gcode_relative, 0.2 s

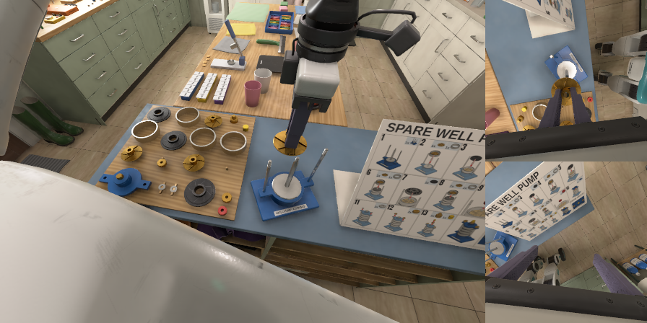R 360 -400 1201, 0 0 -100, -48 -88 0, 128. L 423 37 1074, 0 0 -100, -98 -18 0, 21. Base. Head 23 54. Camera 137 28 1358, 54 23 -81, 39 -92 0

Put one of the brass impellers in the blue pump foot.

T2 G91 G1 X-1.3 Y-19.3 Z0.8 A0.2 B0.1 C-2.5 S13.1
